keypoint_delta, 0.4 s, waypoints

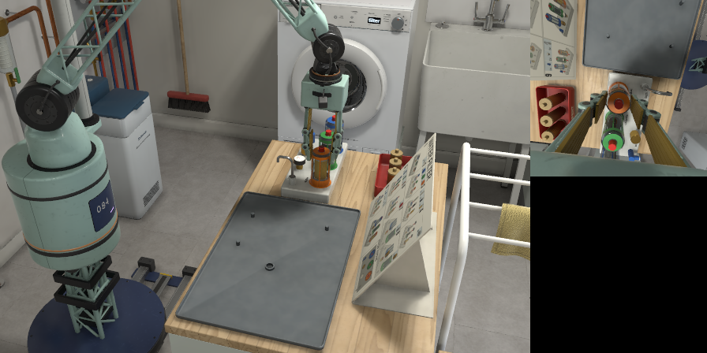R 153 891 1459, -1 100 0, -96 -1 29, 57. Base. Camera 1035, -1 55 83, 100 2 0

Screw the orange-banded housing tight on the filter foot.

R498500500474499470533500530 B500500500
